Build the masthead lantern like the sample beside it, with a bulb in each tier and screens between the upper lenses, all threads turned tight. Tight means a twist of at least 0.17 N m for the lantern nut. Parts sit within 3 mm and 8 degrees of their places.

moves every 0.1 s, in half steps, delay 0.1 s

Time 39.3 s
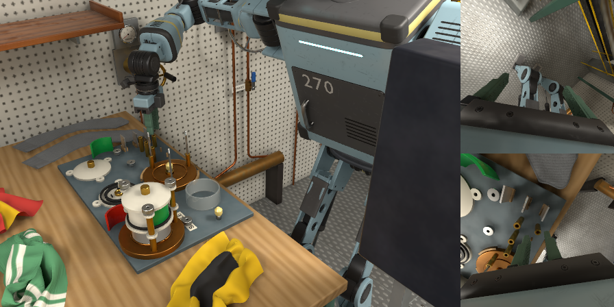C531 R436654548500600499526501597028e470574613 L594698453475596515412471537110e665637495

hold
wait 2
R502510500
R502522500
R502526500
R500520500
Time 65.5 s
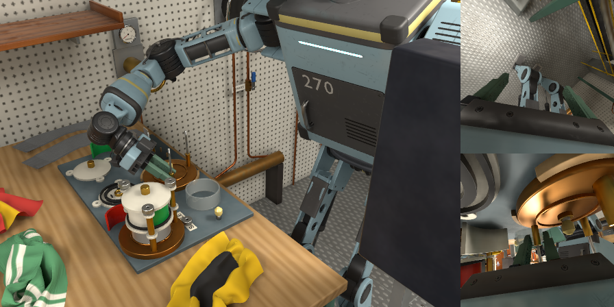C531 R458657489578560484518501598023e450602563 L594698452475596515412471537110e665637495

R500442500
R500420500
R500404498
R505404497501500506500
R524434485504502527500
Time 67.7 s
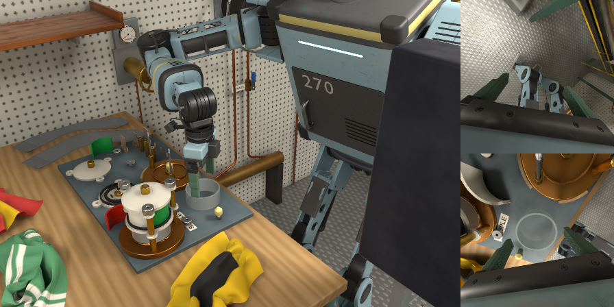C531 R479655477500600499526501597103e447591547 L594698452475596515412471537110e665637495

R498522498
R500514500
hold
R500500500
R500500500502500500481
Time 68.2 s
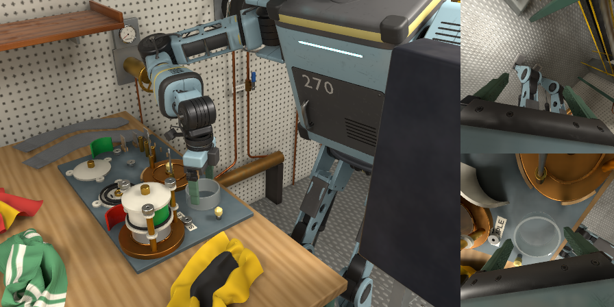C531 R479660477500600499526501597103e447593547 L594698452475596515412471537110e665637495

hold
R500500500
hold
hold
R500500500500500500495
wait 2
R500486500
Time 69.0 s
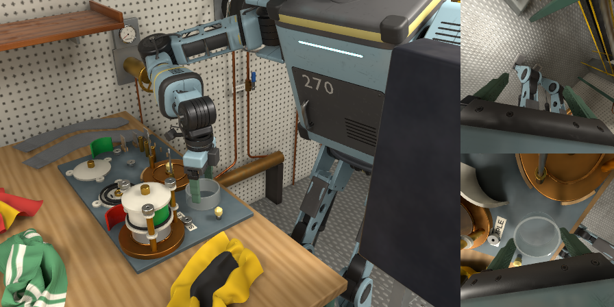C531 R479660477500600500526500597088e448593546 L594698452475596515412471537110e665637495

R500468500
R500440500
R500418500e491458505
R495402505e493448507
R488400512500502500500e493448517
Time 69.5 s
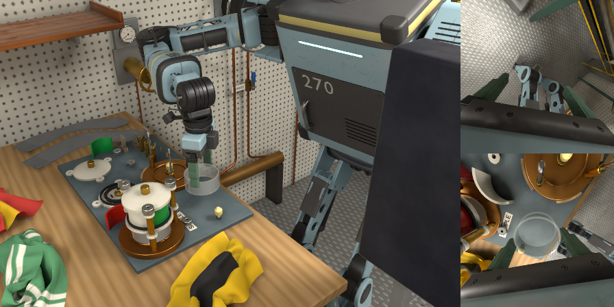C531 R479646477500600499526501597088e446588547 L594698452475596515412471537110e665637495

R474406526
R462418541
R447434555
R440452566
R435470571
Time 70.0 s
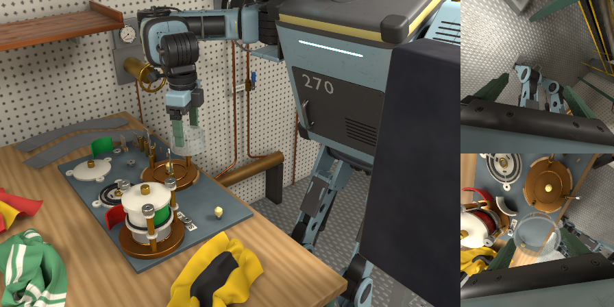C531 R471625486500600499526501596088e445577559 L594698452475596515412471537110e665637495

R433486571
R440516562
R455544548
R473564530
R488572514e506514517
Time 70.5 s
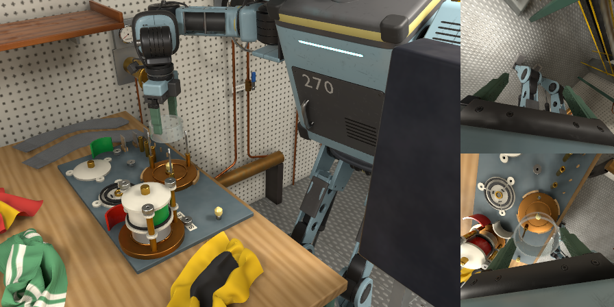C531 R455627504500600499526501596088e449577580 L594698453475596515412471537110e665637495

R495576503
R498574500
R502572500
R502568500
R500550500
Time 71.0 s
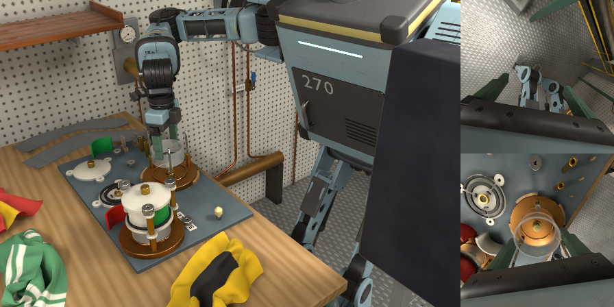C531 R454647505500600499526501596088e450582581 L594698452475596515412471537110e665637495

R500532500
R500516500
R500506500
hold
hold
hold
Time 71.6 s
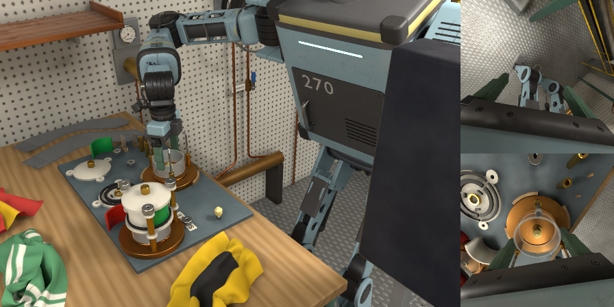C531 R454653504500600499527501596088e450585581 L594698452475596515412471537110e665637495

R500500500
R500504500
R500506500
R500508500
R500510500
R500510500
R500508498
